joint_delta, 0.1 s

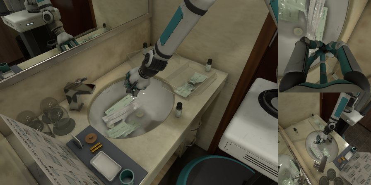R joints -14 29 123 56 -11 0, 619 104 855, 57 -1 -82, 58 -69 42, 29, tips 0 -24 144, 15 -2 144, 17 13 146, -18 12 145, -15 -2 144. Torso joints 643. Base. Camera 149 565 1416, 50 -54 -68, -76 -65 -4

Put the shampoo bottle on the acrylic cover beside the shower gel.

R500500494544432644485t500506497i490501495m486493493r513494494l510501495 B500500500
